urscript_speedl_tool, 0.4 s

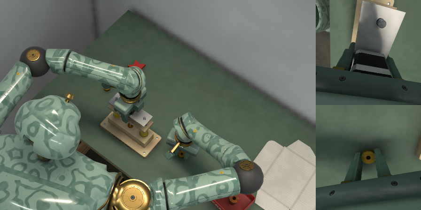R 151 1563 709, 1 100 0, -90 1 44, 25. L -32 1430 795, 0 100 1, 61 0 80, 48. Base. Camera 1578, 4 86 50, 100 -4 0

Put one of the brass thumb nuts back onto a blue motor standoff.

speedl(in_tool([0.000, 0.000, 0.000, 0.00, 0.00, 0.00]), a=5) # right
rq_move(254) # right
speedl(in_tool([0.002, 0.001, 0.005, 0.01, 0.00, 0.00]), a=5) # left
rq_move(107) # left
set_base([0.000, 0.000, 0.000])
